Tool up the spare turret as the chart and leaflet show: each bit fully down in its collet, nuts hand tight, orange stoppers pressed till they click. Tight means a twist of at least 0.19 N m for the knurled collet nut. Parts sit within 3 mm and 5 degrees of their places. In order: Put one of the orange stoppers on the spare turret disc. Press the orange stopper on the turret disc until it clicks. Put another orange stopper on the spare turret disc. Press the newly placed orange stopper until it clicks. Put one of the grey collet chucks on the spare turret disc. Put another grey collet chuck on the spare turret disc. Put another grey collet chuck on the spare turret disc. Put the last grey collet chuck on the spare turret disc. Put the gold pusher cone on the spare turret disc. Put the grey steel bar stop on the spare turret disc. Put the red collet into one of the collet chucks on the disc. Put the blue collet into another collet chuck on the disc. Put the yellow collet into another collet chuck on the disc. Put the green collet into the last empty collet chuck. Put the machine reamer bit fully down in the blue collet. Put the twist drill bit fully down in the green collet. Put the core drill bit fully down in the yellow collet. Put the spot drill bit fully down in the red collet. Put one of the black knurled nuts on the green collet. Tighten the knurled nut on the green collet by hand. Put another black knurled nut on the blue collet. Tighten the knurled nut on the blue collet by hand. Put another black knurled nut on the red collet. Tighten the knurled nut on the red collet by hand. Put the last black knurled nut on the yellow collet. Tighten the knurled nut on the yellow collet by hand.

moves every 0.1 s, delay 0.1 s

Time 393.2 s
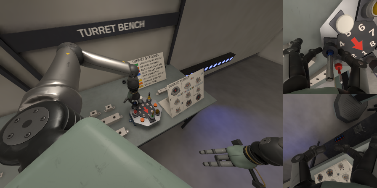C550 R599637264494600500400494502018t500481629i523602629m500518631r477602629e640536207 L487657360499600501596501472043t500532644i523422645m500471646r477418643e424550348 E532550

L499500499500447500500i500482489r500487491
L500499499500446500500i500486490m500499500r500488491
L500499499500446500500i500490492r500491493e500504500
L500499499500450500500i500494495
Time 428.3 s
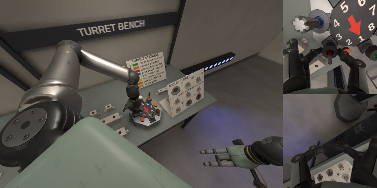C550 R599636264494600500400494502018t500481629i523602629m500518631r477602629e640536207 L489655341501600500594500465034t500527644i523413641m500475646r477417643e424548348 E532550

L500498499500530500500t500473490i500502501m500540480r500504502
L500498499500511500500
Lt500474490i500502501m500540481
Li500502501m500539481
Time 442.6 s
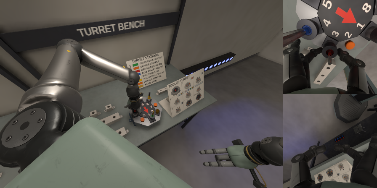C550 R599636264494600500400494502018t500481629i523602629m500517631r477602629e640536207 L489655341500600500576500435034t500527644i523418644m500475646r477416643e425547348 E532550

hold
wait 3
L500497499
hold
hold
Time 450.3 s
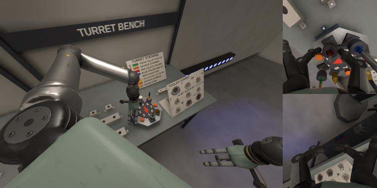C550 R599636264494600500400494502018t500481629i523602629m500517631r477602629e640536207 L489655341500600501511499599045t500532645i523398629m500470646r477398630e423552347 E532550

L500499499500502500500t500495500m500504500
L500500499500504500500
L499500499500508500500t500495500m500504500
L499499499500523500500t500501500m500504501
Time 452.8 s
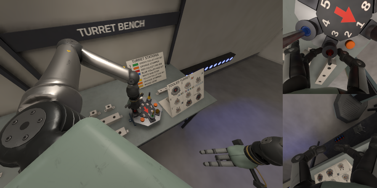C550 R599636264494600500400494502018t500481629i523602629m500517631r477602629e640536207 L489656341500600500575499434034t500526644i523414642m500474646r477419644e425547348 E532550

L500498499r500504501
Lt500477492m500535485
Lt500488497m500519494r500501501
Lt500499500m500501500r500497499
L500498499500498500500t500501500m500499500
L500498499500495500500
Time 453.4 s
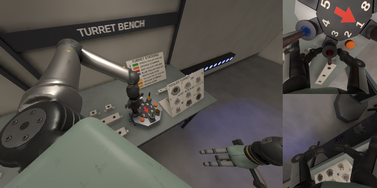C550 R599636264494600500400494502018t500481629i523602629m500518631r477602629e640536207 L489655341500600500576499435037t500528645i523414642m500473647r477420644e425547348 E532550

L499499499500484500500t500501500
L499499499500468500500m500500499
L500499499500457500500t500503500m500498500
L499500499500454500500e500503500
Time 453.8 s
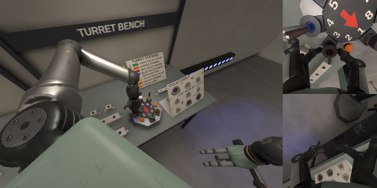C550 R599636264494600500400494502018t500481629i523602629m500518631r477602629e640536207 L489655341501600500590499456040t500529645i523414642m500472646r477419643e425547348 E532550

L499500499501454500500m500498500
L500500499501453500500i500495496m500499500r500493496
L500499499500454500500t500501500i500491494r500486492
L500499499500453499500t500501500i500487490r500484490e501502501
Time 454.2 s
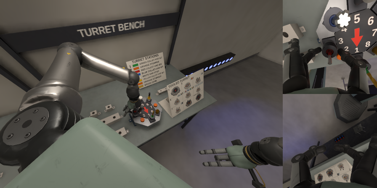C550 R599637264494600500400494502018t500481629i523602629m500517631r477602629e640536207 L489656341501600501594499533044t500531645i523412640m500469646r477415642e424551348 E532550

L499499499500453500500t500501500i500490492r500487491
L500499499500453500500t500501500i500496496r500492493
L500499499500453500500i500494495r500495496
L499500499501454500500
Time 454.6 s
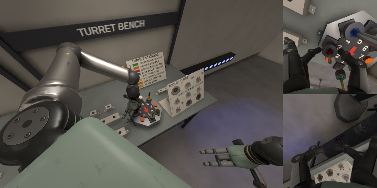C550 R599636264494600500400494502018t500481629i523602629m500518631r477602629e640536207 L489655341501600501551499586045t500532645i523405635m500469646r477400631e423551348 E532550

L499499499501464500500i500493494r500498499e502500501
L499499499500482500500
Li500498498
Lr500499499
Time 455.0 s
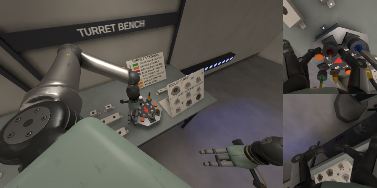C550 R599636264494600500400494502018t500481629i523602629m500517631r477602629e640536207 L489655341500600502511498599045t500532645i523398630m500469646r477398630e423551348 E532550

Lr500498498
hold
hold
L499500499
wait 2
L500500499
hold
Lt500498500m500501500r500498498
L499499499500501500500t500495500m500505500
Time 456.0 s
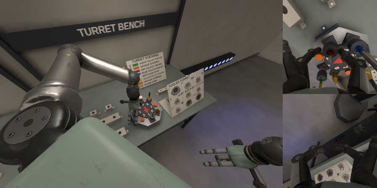C550 R599636264494600500400494502018t500481629i523602629m500517631r477602629e640536207 L489656341500600501511499599045t500532645i523397629m500469646r477399631e423551348 E532550

Lt500492500m500508500
L499499500500501500500t500495500m500506500
L500499499500502500500t500499500m500500501
L500500499500504500500t500488496i500503503m500519494r500499499
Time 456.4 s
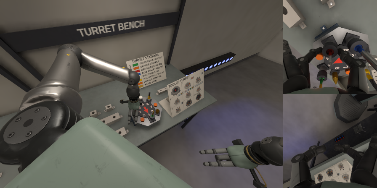C550 R599636264494600500400494502018t500481629i523602629m500517631r477602629e640536207 L489656341500600501512499599038t500528645i523397629m500473647r477400631e423551348 E532550

L499500499500508500500t500475491i500506505m500537483r500502502
L499500499500523500500t500466484i500506505m500548471r500505504
L499499499500539500500i500506505m500547473r500507505
L499499499500546500500t500466484i500506505m500547472r500507505
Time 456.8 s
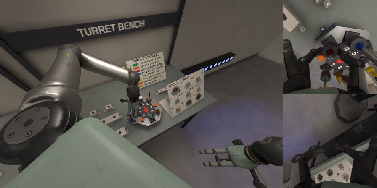C550 R599636264494600500400494502018t500481629i523602629m500518631r477602629e640536207 L489656341500600501530499596034t500527644i523402633m500475646r477402634e423551348 E532550

L499499499500546500500i500506505r500507505e502495502
L499499499500547500500t500467485i500506504r500507504
L499499499500547500500
L499499499500547500500i500503502r500505503
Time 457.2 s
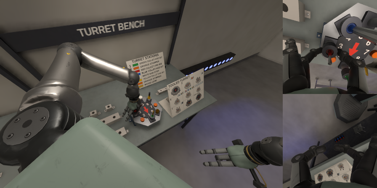C550 R599636264494600500400494502018t500481629i523602629m500517631r477602629e640536207 L489656341501600500588499547033t500526644i523410639m500475646r477413641e424550348 E532550

L499499499500546499500i500505503r500506503e503496501
L499499499500546499500
L499499499500547500500
L499499499500546500500i500502501r500504501e503496501
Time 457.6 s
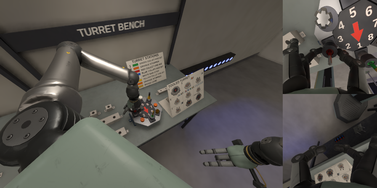C550 R599636264494600500400494502018t500481629i523602629m500517631r477602629e640536207 L489656341501600500598499479033t500526644i523415642m500475646r477419644e424549348 E532550

L499499499500543500500
L499499499500527500500i500502501r500502501
L500499499500510500500
hold
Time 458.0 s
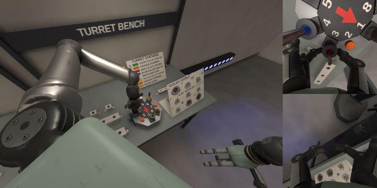C550 R599636264494600500400494502018t500481629i523602629m500517631r477602629e640536207 L488656341500600500576500435033t500526644i523416643m500475646r477422645e425547348 E532550

Li500502501m500548472
Lt500474490m500538482
Lt500491498i500501500m500514496
L499499499500499499500t500501500i500499499m500500501
Lm500499500
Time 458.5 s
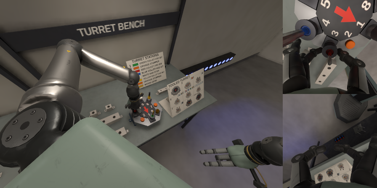C550 R599636264494600500400494502018t500481629i523602629m500517631r477602629e640536207 L489656341500600500575500434035t500527644i523419644m500474646r477422645e425547348 E532550

L499500499500498500500t500501500
L500500499500496500500i500499500
L500500500500491500500t500502500m500499500
L499499500500477500500t500503500m500498500e500500500
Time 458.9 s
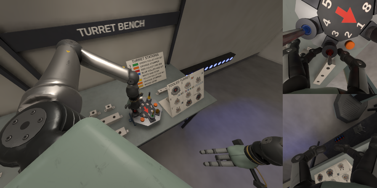C550 R599636264494600500400494502018t500481629i523602629m500517631r477602629e640536207 L489656341501600500580499440039t500529645i523416643m500472647r477422645e425547348 E532550

L499499499500462500500t500504499
L500499499500454500500t500502500
L500500499500453500500i500496498r500494497
Re500499501 L500499499501454500500i500489493m500499500r500486492e501502500
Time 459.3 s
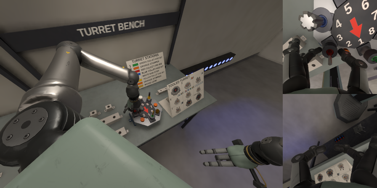C550 R599636264494600500400494502018t500481629i523602629m500517631r477602629e640536207 L489656341501600500600499499044t500532644i523415642m500470647r477421645e424549348 E532550

L499499499501453500500i500490493r500483490
L500499499500453500500i500492494r500484490
L500500499500453500500t500501500i500491493r500488492
L499500499500453500500i500492493r500493494e502501501
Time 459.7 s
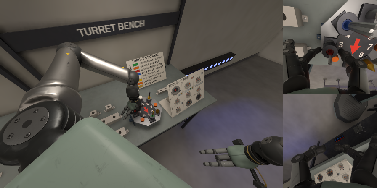C550 R599636264494600500400494502018t500481629i523602629m500517631r477602629e640535207 L489656341501600501577499564045t500532644i523404634m500470647r477401632e423551348 E532550

L499499499500453500500i500494495
L500499499500453500500r500496497
L500500499500457500500r500498498
L500499500500473500500r500496497
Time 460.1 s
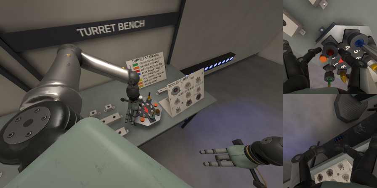C550 R599636264494600500400494502018t500481629i523602629m500517631r477602629e640536207 L489656341500600501519499598045t500533644i523397629m500470647r477399631e423552348 E532550

L499499500
L499499499r500499499
hold
Lt500499500m500502500
Lt500496500m500505500
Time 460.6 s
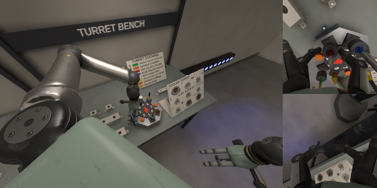C550 R599636264494600500400494502018t500481629i523602629m500517631r477602629e640536207 L489656341500600501510499599045t500533644i523397629m500470647r477399631e423552348 E532550

Lt500492500m500508500
L499500499500501500500t500490500m500505500
L499500499500502500500t500500501m500501500
L499499499500504500500t500489497i500502501m500520493r500499499
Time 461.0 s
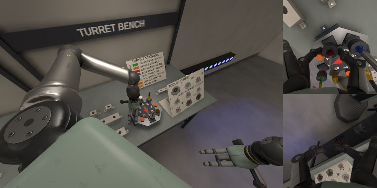C550 R599636264494600500400494502018t500481629i523602629m500518631r477602629e640536207 L489656341500600501511499599037t500528645i523397629m500473647r477400631e423552348 E532550

L499500499500509500500t500477491i500504504m500538482r500502502
L499500499500524500500t500467484i500506505m500548471r500505504
L499499499500539500500t500468485i500506505m500547472r500507505e503495501
L499499499500546500500t500467485i500506505m500548472r500507505
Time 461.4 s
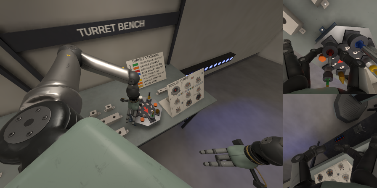C550 R599636264494600500400494502018t500481629i523602629m500517631r477602629e640535207 L489656341500600501537499593033t500527644i523402633m500476646r477403634e423552348 E532550

L499499499500545500500i500506505r500507505
L499498499500539499500i500507505r500507504
L499498499500531499500i500505503r500507504e502496501
L500499499501527500500
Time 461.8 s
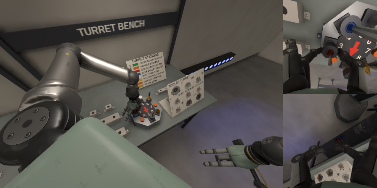C550 R599636264494600500400494502018t500481629i523602629m500518631r477602629e640535207 L488656341501600500584499554033t500527644i523410639m500476646r477413641e423550347 E532550

L500499499501526500500i500503502r500506503
L500498499500526500500i500505503
L500498499500526500500r500505502
L499498499500526500500i500502501r500504502
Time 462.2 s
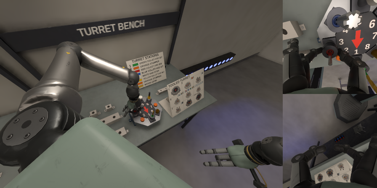C550 R599636264494600500400494502018t500481629i523602629m500518631r477602629e640535207 L488656341500600500599500512033t500527644i523415642m500476646r477420644e424549348 E532550

L499498498500526499500i500502501
L500499498500527499500e503496501
L500498499500526500500
L500498499500527500500
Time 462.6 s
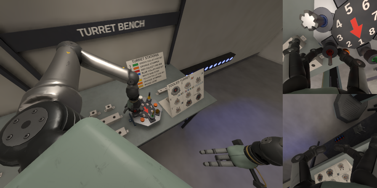C550 R599636264494600500400494502018t500481629i523602629m500517631r477602629e640536207 L489657341501600500597499478033t500527644i523417643m500476646r477422645e424549348 E532550

L500498498500526500500
L500498498500519500500
L500499499500493500500
hold
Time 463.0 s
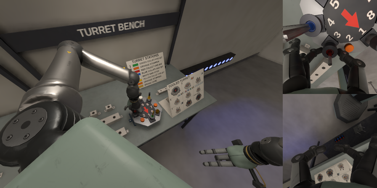C550 R599637264494600500400494502018t500481629i523602629m500518631r477602629e640536207 L488657341500600500587500451033t500527644i523417643m500475646r477422645e425548348 E532550

L499499499
hold
hold
L499499499500504500500
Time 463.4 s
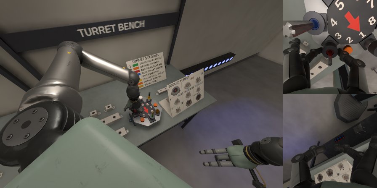C550 R599637264494600500400494502018t500481629i523602629m500518631r477602629e640536207 L488657341500600500592500461033t500527644i523417643m500476646r477422645e425549348 E532550

L499499499500508500500
L499499499500509500500
L500499499500509500500
L500499499500506499500
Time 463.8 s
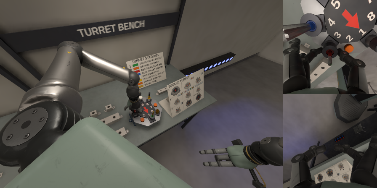C550 R599637264494600500400494502018t500481629i523602629m500517631r477602629e640536207 L488657341500600500587500451033t500527644i523417643m500476646r477422645e425549348 E532550

hold
L499499499500501500500
hold
Lt500475490i500501500m500539482
